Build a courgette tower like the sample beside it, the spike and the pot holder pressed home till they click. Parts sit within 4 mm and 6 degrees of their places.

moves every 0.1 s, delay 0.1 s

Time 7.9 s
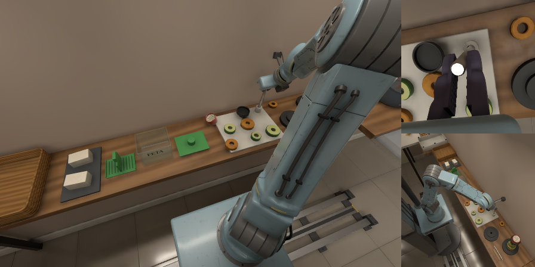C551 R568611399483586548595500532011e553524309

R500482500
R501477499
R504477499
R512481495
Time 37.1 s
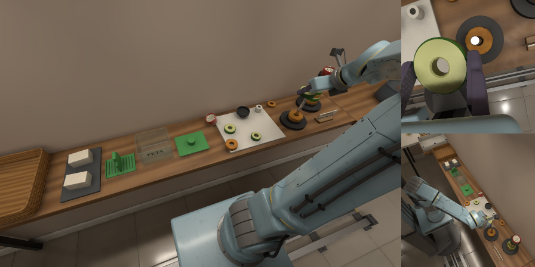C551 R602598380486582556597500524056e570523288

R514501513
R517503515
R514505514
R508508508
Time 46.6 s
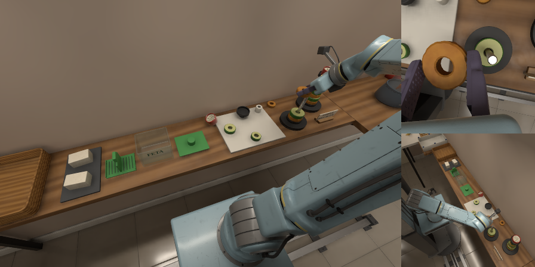C551 R596598383464582545578500563047e584530289

R508500505
R516500509
R521502512e518513509
R521503512e519515510
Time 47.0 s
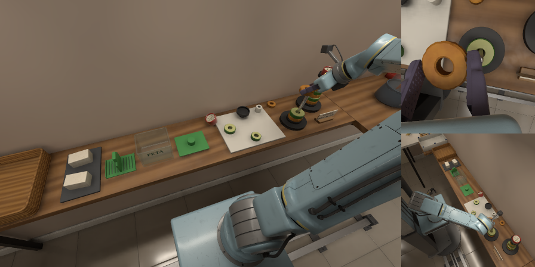C551 R602598386464582545578500563047e589534292

R516507508
R507510505
R503511502
R501512500
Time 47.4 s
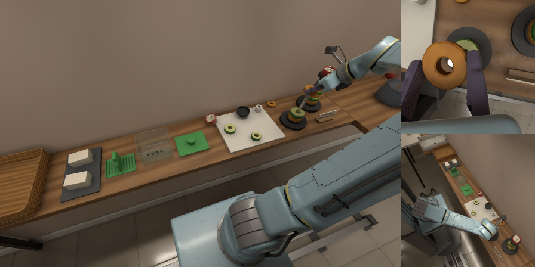C551 R607602389464582545578500563047e593537294

R500517500
R500524500
R500531500
R500534500e515513504
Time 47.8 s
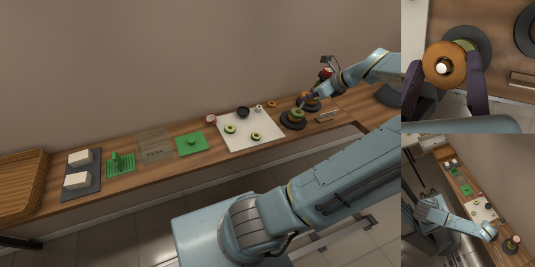C551 R607611389464582545578500563047e595539295

R500533501
R501528500
R500520500
R501512500
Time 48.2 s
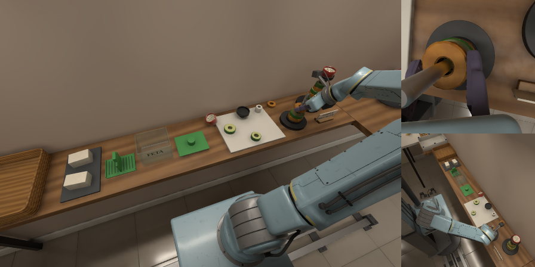C551 R607625389464582545578500563047e602545298

R500506499
hold
R500500500
hold
hold
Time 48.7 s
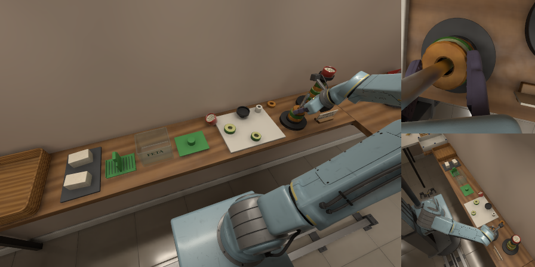C551 R607627389464582545578500563047e602546298

hold
R500499500500500500513
hold
R500500500
hold
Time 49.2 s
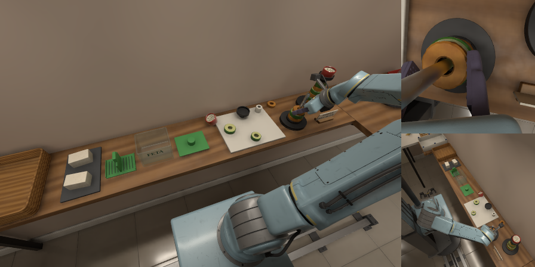C551 R607626389464582545578500563060e602546298

hold
hold
R502490502
R503479505
R499471507
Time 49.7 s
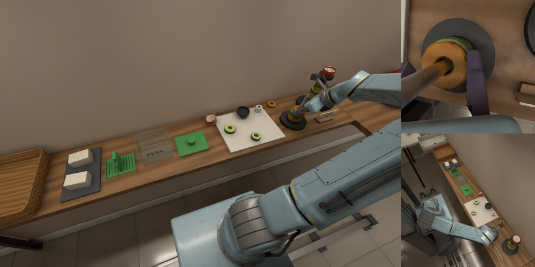C551 R607624389464582545578500563060e601545298

R492470508e488490500
R482472508500499500500
R473477506
R461485505500498500500
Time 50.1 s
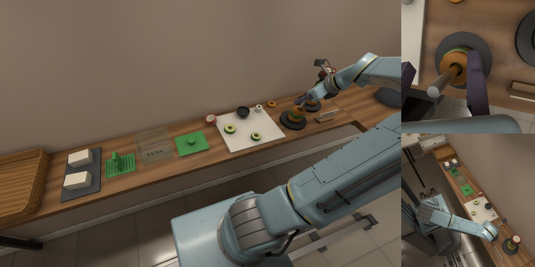C551 R602611393464582544577500563060e594539299

R454493502
R450500498500498500500e481486497
R449504494500498500500
R452509490500498501500
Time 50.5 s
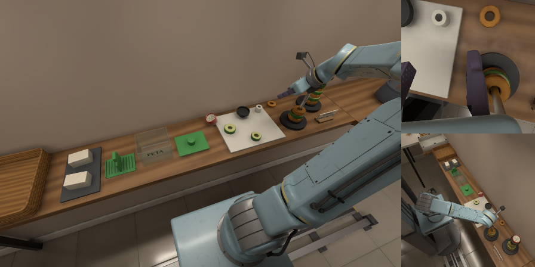C551 R584608393463582543576500565060e587534298

R451512488500498501500
R452515486500498500500
R453517484500498500500e488494498
R455518482500498500500e493496499
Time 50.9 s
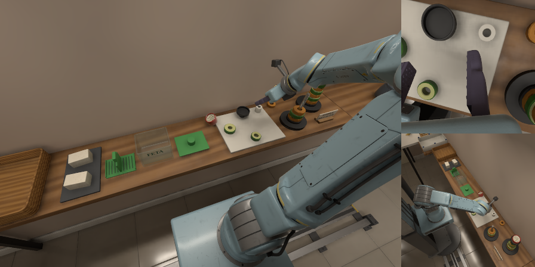C551 R560615387462582542574500567060e578528297

R457519480500498500500
R459520480
R464519481
R472515484
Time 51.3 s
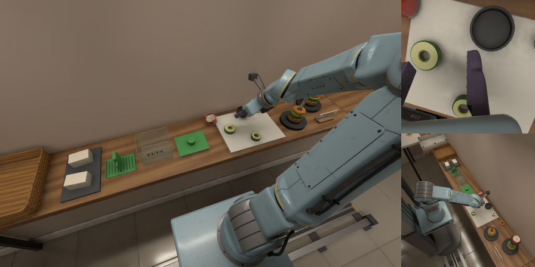C551 R542623379461582542573499569060e575527298

R480511489
R491506495
hold
hold
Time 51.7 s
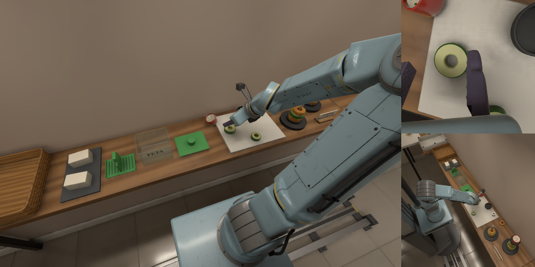C551 R535627375461582542573499569060e574527300

R500507500
R500515499
R500520499
R499522498
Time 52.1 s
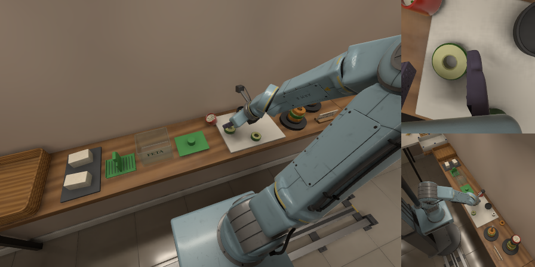C551 R535632375461582542572500569060e578530304

R498518498
R499513498
R499506499
hold
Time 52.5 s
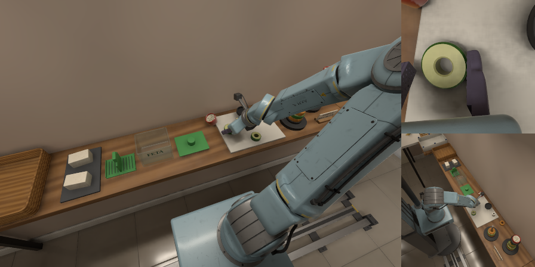C551 R534639374461582542572500569060e582534309

hold
R501500500500500500486
hold
hold
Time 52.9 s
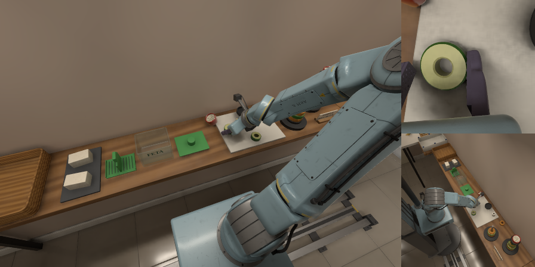C551 R534639374461582542572500569055e582534309

hold
hold
hold
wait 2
R501490500
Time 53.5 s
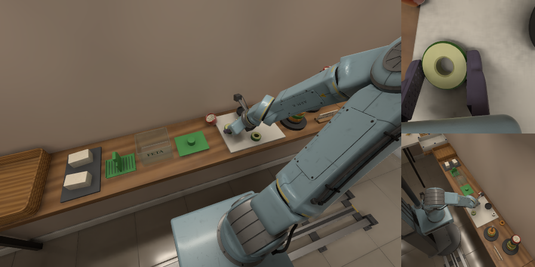C551 R534639374461582542572500569047e582534309

R504480501
R513474502500502500500
R524472504500504500500
R534471506500508500500
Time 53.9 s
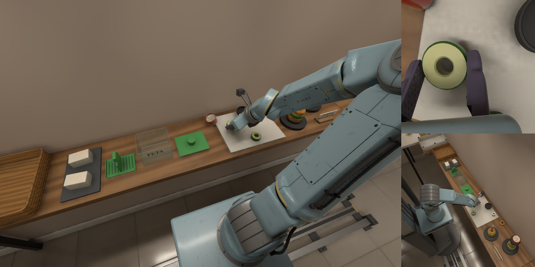C551 R537631374461582542573500568047e578530302

R542471508500512501500e491490474
R546473508500513501500e492493478
R547474508500513500500e490494484
R546475509500513499500
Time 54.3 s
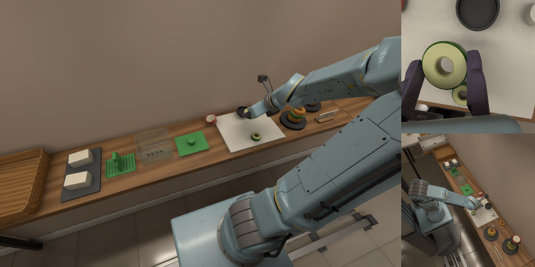C551 R554619377468582548583501556047e573525291

R547477509500514500500
R548477509500514500500
R547477508500513500500
R546479508500511500500e504501500
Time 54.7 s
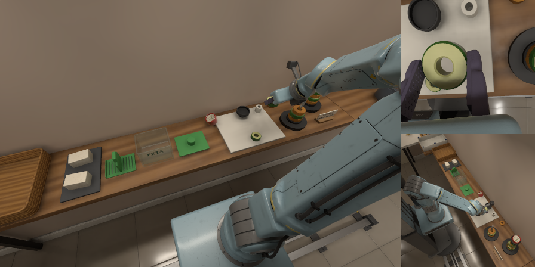C551 R578607382480582553594500535047e568523288

R544480508501509499500e509503501
R535485506501506499500
R522490504
R511495502
